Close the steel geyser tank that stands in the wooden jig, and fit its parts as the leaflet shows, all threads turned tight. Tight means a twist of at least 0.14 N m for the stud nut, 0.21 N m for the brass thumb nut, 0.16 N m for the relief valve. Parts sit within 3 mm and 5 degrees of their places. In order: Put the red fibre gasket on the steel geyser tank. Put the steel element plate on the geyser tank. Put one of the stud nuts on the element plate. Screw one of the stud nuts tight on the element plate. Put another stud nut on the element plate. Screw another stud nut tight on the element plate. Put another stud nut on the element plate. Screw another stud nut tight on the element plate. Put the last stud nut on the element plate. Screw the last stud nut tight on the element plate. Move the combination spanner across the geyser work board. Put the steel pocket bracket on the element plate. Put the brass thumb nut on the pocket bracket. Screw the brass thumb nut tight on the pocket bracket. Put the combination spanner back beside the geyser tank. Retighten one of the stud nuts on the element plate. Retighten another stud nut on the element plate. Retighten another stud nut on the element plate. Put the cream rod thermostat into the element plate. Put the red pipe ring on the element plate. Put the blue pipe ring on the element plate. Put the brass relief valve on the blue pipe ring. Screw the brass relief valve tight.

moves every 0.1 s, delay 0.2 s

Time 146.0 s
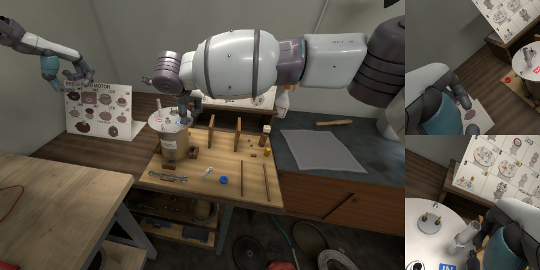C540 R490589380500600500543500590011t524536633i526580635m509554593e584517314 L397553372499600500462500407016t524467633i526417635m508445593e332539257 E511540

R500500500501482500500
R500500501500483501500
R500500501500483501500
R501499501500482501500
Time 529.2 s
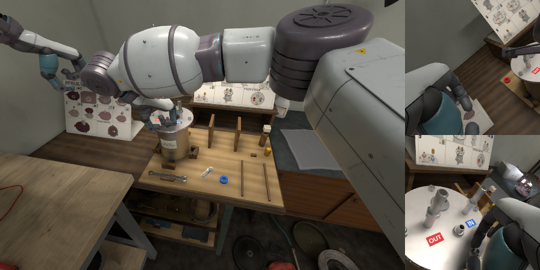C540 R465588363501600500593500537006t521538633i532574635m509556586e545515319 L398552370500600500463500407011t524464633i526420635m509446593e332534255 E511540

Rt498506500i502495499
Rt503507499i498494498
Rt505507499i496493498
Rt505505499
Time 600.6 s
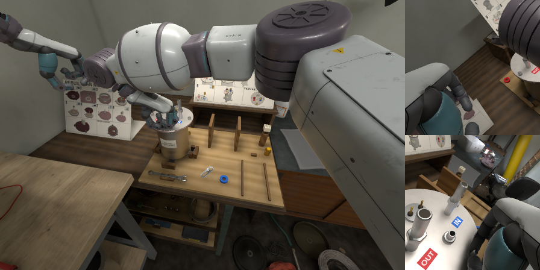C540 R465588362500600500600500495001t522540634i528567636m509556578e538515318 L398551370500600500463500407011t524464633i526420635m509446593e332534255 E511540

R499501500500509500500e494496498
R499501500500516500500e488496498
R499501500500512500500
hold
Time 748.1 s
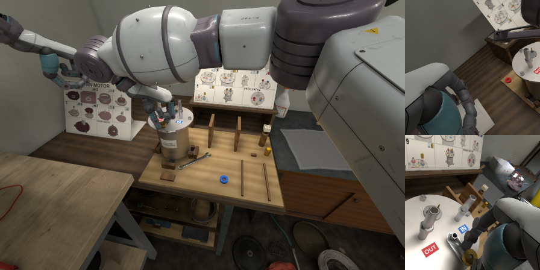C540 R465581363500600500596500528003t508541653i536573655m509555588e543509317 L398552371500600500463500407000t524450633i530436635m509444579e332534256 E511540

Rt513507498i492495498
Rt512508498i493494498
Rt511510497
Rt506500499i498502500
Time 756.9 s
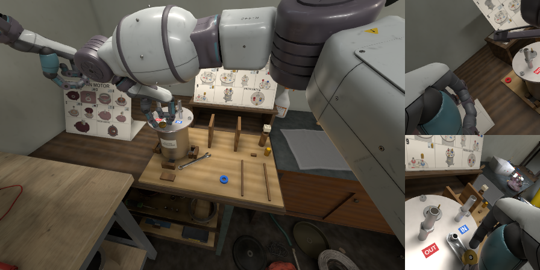C540 R465581363500600500596500528017t519531653i526583654m509555588e543509317 L398552371500600500463500407000t524450633i530436635m509444579e332534256 E511540

Rt494510500i505491500
Rt503510500i498491499
Rt508510499i494490497
Rt509506500i495493498
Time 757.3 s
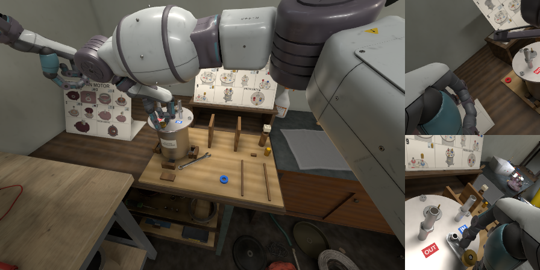C540 R465581363500600500596500528001t503542653i542573655m509555588e543509317 L398552371500600500463500407000t524450633i530436635m509444579e332534256 E511540

Rt509505500i496495499
Rt509504499i495496498
Rt511504499i494496498
Rt512504498i493497497
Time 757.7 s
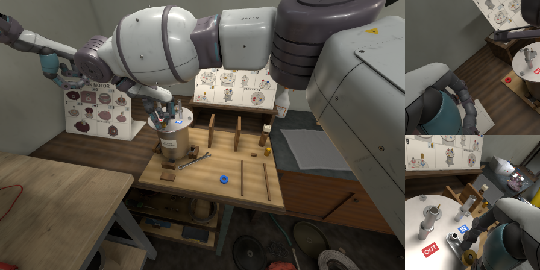C540 R465581363500600500596500528001t507542654i538571655m509555588e543509317 L398552371500600500463500407000t524450633i530436635m509444579e332534256 E511540

Rt513505498i493496497
Rt513507498i492495498
Rt512508498i493494498
Rt511510497
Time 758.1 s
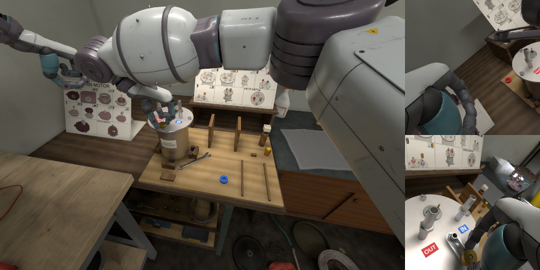C540 R465581363500600500596500529008t513537653i530576654m509555588e543509317 L398552371500600500463500407000t524450633i530436635m509444579e332534256 E511540

Rt506500499i497502500
Rt504498499i499505500
Rt503497500i499506500
Rt497498500i502504500
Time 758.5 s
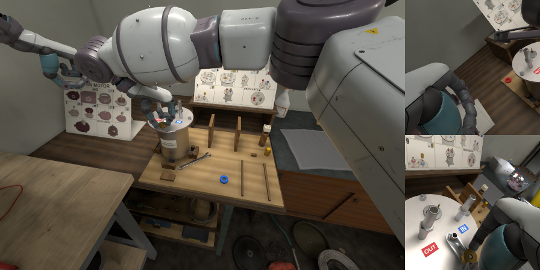C540 R465581363500600500596500528014t522533653i523579654m509555588e543509317 L398552371500600500463500407000t524450633i530436635m509444579e332534256 E511540

Rt490501500i510500500
Rt483506500i516495500
Rt483510500i516491500
Rt490510500i509491500
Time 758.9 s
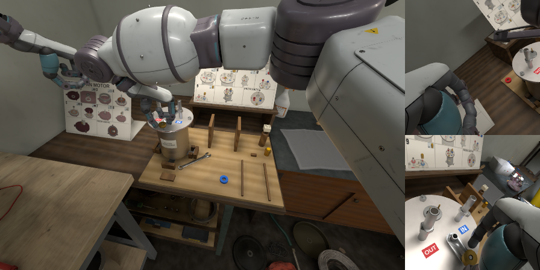C540 R465581363500600500596500528014t512533653i534581655m509555588e543509317 L398552371500600500463500407000t524450633i530436635m509444579e332534256 E511540

Rt500510500i501491499
Rt507510499i495490498
Rt508509499i493491497
Rt508505500i495495499
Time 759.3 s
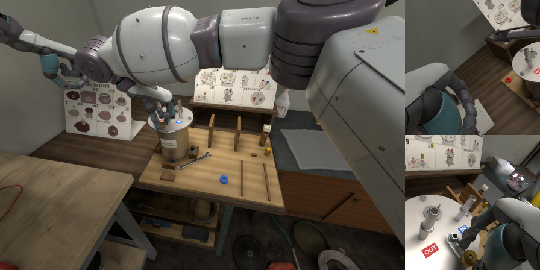C540 R465581363500600500596500528000t504544653i540570654m509555588e543509317 L398552371500600500463500407000t524450633i530436635m509444579e332534256 E511540

Rt509504500i495496498
Rt511504499i495497498
Rt512504499i494497498
Rt513505498i493496497
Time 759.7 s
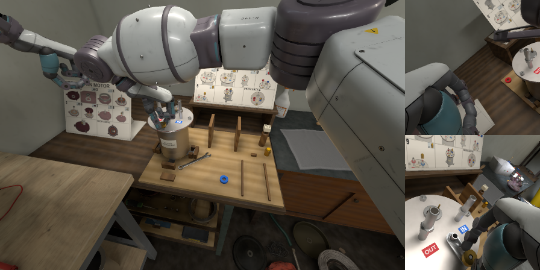C540 R465581363500600500596500528002t507541653i536572654m509555588e543509317 L398552371500600500463500407000t524450633i530436635m509444579e332534256 E511540

Rt513506498i492496498
Rt513508498i493495498
Rt512509497i495494498
hold
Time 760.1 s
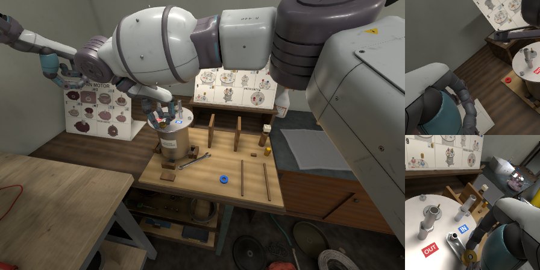C540 R465581363500600500596500528010t516536654i527577654m509555588e543509317 L398552371500600500463500407000t524450633i530436635m509444579e332534256 E511540

Rt505508498i499495499
Rt503501499i499502500
Rt503496500i499506500
hold
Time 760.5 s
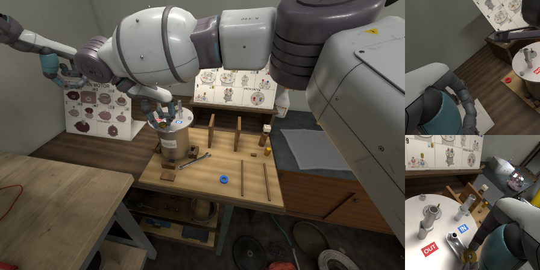C540 R465581363500600500596500529012t521534653i523578655m509555588e543509317 L398552371500600500463500407000t524450633i530436635m509444579e332534256 E511540

Rt501498500
Rt499499500i500502500
Ri501501500
Rt501500500i500499500
Rt499500500i499500500m500500502
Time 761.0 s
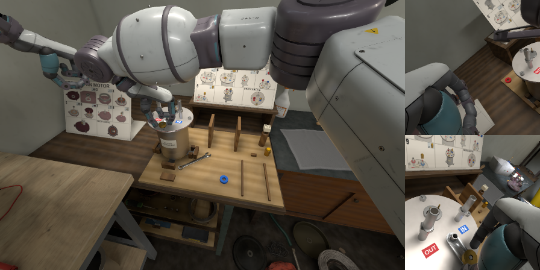C540 R465581363500600500596500528018t523531653i523584654m509555588e543509317 L398552371500600500463500407000t524450633i530436635m509444579e332534256 E511540

Ri499501500m500499504
Rm500499504
Rt499501500i500499500m499500503
Rt499505500i500496500
Rt500505500m500501501
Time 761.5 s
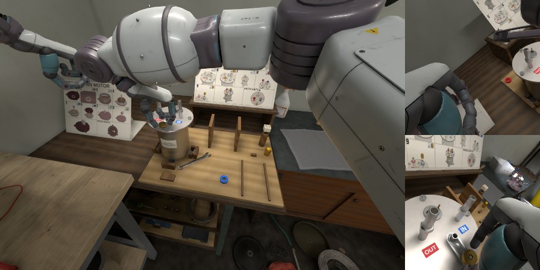C540 R465581363500600500596500528018t522531653i523585655m509554592e543509317 L398552371500600500463500407000t524450633i530436635m509444579e332534256 E511540

Rt500501500i500496500
Rt500499500i500496500
Ri501496500
Ri501495500
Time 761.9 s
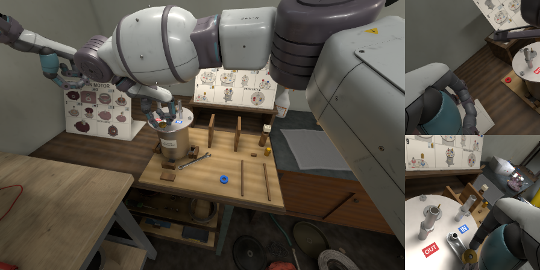C540 R465581363500600500596500528014t521533653i523580655m509554593e543509317 L398552371500600500463500407000t524450633i530436635m509444579e332534256 E511540

Rt500504499i500498499m500500499
Rt501508498i501495498m500500497
Rt501511498i501493498m500499496
Rm500500496
Ri501492498m500500496
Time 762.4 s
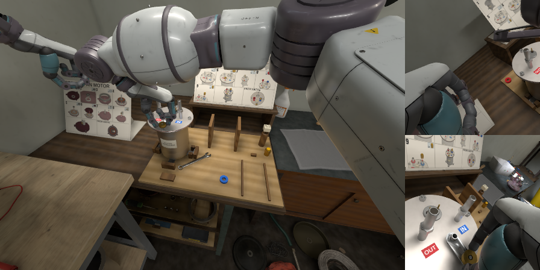C540 R465581363500600500596500528013t521533653i524578654m509555592e543509317 L398552371500600500463500407000t524450633i530436635m509444579e332534256 E511540

Rm500500496
Rm500500496
hold
Rm500500496
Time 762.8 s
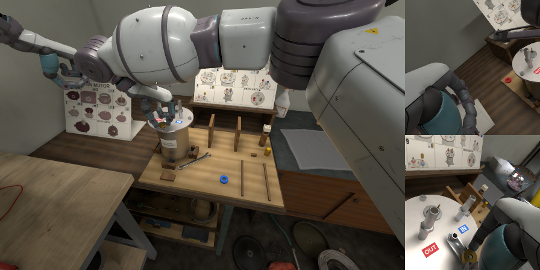C540 R465581363500600500596500528011t522535653i524578655m509554586e543509317 L398552371500600500463500407000t524450633i530436635m509444579e332534256 E511540

hold
Rm500500496
hold
Rm500501498
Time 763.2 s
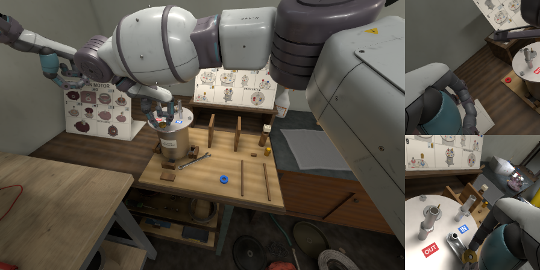C540 R465581363500600500596500528011t522535653i523578655m509555582e543509317 L398552371500600500463500407000t524450633i530436635m509444579e332534256 E511540

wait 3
Rt501506499i501495499m500500501
Rt500496500i500504500m500500503
Rt498495500i501505500m500500504
Rt492498500i507502500
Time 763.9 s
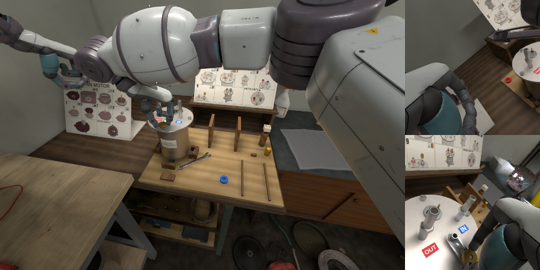C540 R465581363500600500596500528012t522534653i524578655m509555579e543509317 L398552371500600500463500407000t524450633i530436635m509444579e332534256 E511540

Rt486503500i514497500m500500503
Rt484508500i516492500
Rt489510500i511491500m500500502
Rt497510500i503491499
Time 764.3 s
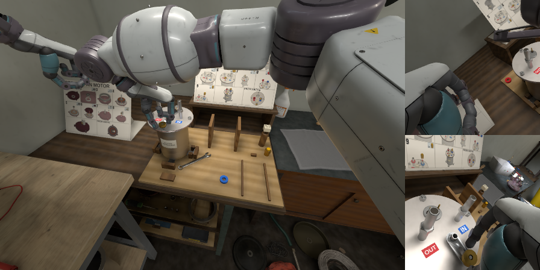C540 R465581363500600500596500528014t510533653i535579655m509555584e543509317 L398552371500600500463500407000t524450633i530436635m509444579e332534256 E511540

Rt505510499i496490498m500500501
Rt509510499i493489497m500500501
Rt509506500i494493498m500500501
Rt509505500i495494498m500500501
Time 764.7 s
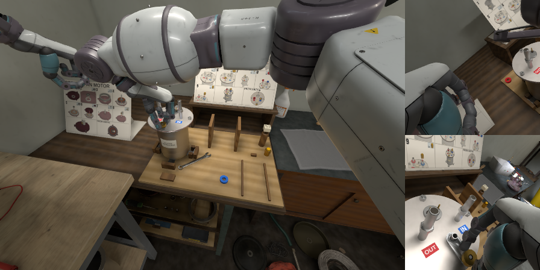C540 R465581363500600500596500528000t505543653i540569654m509555586e543509317 L398552371500600500463500407000t524450633i530436635m509444579e332534256 E511540

Rt510504500i495495498
Rt511505499i494495497
Rt512505498i493495497m500500501
Rt513506498i493494497
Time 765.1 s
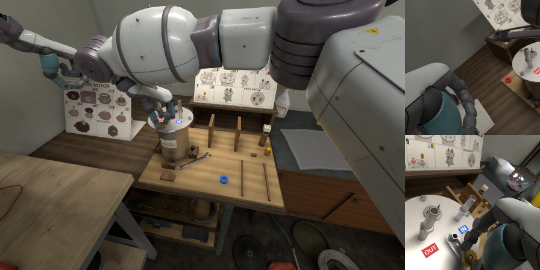C540 R465581363500600500596500528003t508540654i536572655m509555586e543509317 L398552371500600500463500407000t524450633i530436635m509444579e332534256 E511540

Rt513507498i493494497
Rt513508498i494493497
Rt512509498i496492497
Rt507498500i497502500
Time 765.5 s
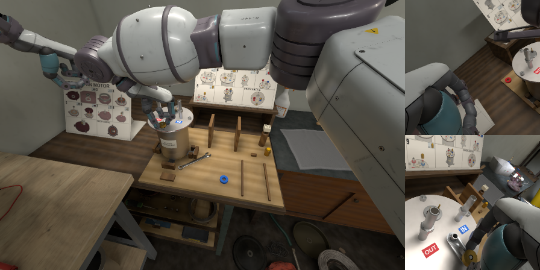C540 R465581363500600500596500529009t514536653i528576655m509555587e543509317 L398552371500600500463500407000t524450633i530436635m509444579e332534256 E511540

Rt505496500i498505500
Rt503495500i499505500
Rt497498500i505503500
Rt489502500i511499500
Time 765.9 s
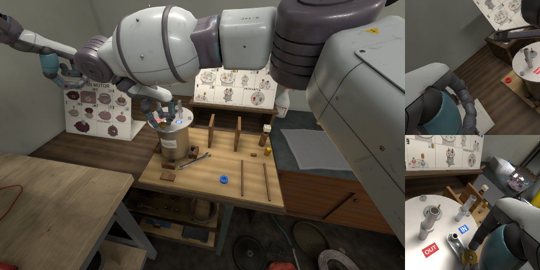C540 R465581363500600500596500529016t521531653i524581655m509555587e543509317 L398552371500600500463500407000t524450633i530436635m509444579e332534256 E511540

Rt484507500i516494500
Rt485509500i513491500
Rt493509500i506491500
Rt502510499i498490498
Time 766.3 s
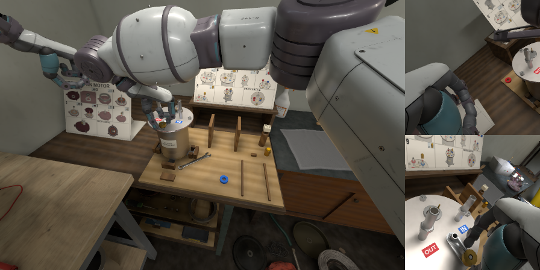C540 R465581363500600500596500528010t504536654i540576655m509555587e543509317 L398552371500600500463500407000t524450633i530436635m509444579e332534256 E511540

Rt509511499i494489497
Rt510507500i494492498
Rt509505500i495494498
Rt509505500i495494498
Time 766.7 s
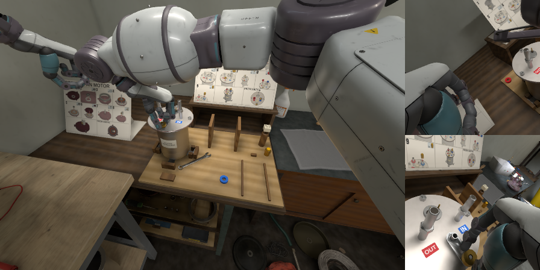C540 R465581363500600500596500528000t505543653i539569654m509555587e543509317 L398552371500600500463500407000t524450633i530436635m509444579e332534256 E511540

Rt511504499i495495497
Rt512504499i493495497
Rt514504499i493495497
Rt515505498i493494497
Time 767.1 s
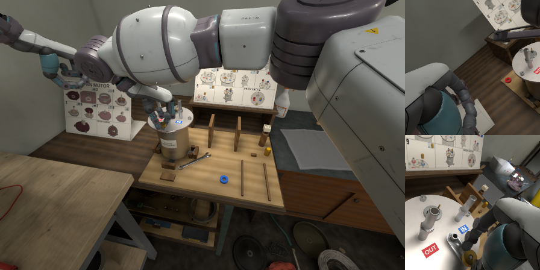C540 R465581363500600500596500529003t507541653i535572655m509555587e543509317 L398552371500600500463500407000t524450633i530436635m509444579e332534256 E511540

Rt515506498i493493497
Rt515508498i494492497
Rt510498501i496502500
Rt508496501i499504500
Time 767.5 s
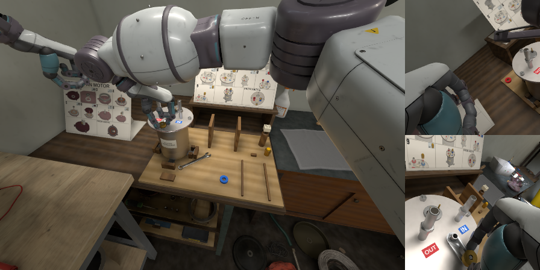C540 R465581363500600500596500529009t513537652i526576655m509555587e543509317 L398552371500600500463500407000t524450633i530436635m509444579e332534256 E511540

Rt506494500i499506500
Rt500497500i502504500
Rt492499500i509501500
Rt485505500i514495500
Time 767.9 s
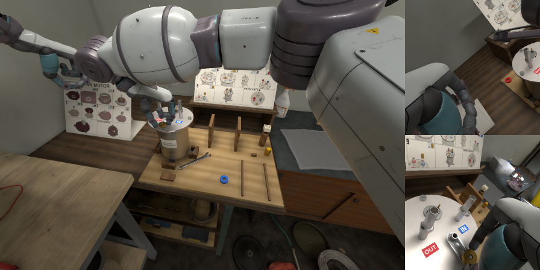C540 R465581363500600500596500529017t520531653i524582655m509555587e543509317 L398552371500600500463500407000t524450633i530436635m509444579e332534256 E511540

Rt484509500i515491500
Rt490510500i509491500
Rt499510500i501491499
Rt506511500i495490498
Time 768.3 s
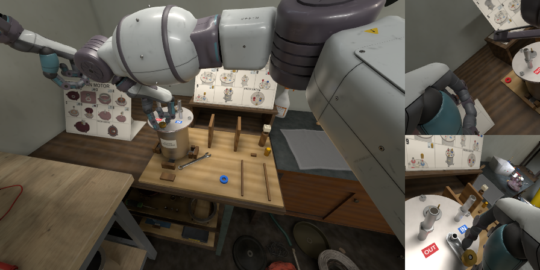C540 R465581363500600500596500528006t503538654i542574655m509555587e543509317 L398552371500600500463500407000t524450633i530436635m509444579e332534256 E511540

Rt509510499i493490497
Rt510505500i495493498
Ri495494498
Rt511504499i495494497
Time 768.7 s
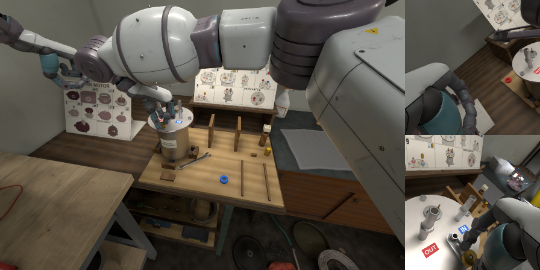C540 R465581363500600500596500528000t505543653i538570655m509555587e543509317 L398552371500600500463500407000t524450633i530436635m509444579e332534256 E511540

Rt512504499i494494497
Rt513505499i493495497
Rt515505499i493494497
Rt516506498i493494497
